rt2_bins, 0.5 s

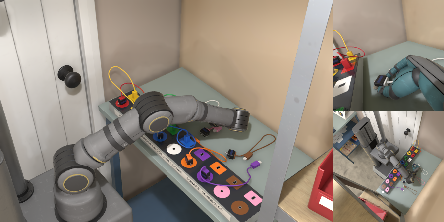R 480 56 876, -66 55 -50, 64 77 0, 10, tips 13 24 104, 12 56 105, 6 37 55. Base. Camera -251 -778 1838, 48 59 -65, 78 -62 1

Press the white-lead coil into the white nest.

0 141 126 183 103 81 143 255 128 128 128 128 128 128 128 129 127 128 128 128
